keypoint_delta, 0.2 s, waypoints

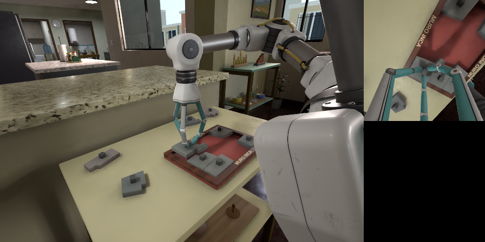R 10 304 529, 0 100 0, 71 0 -71, 15, tips 0 -12 198, 13 6 199, -13 6 199. Base. Camera 1104, -1 39 92, 100 4 0

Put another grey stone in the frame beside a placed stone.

R500508500511500489490500510t500507498i482493493m518494494 B500500500
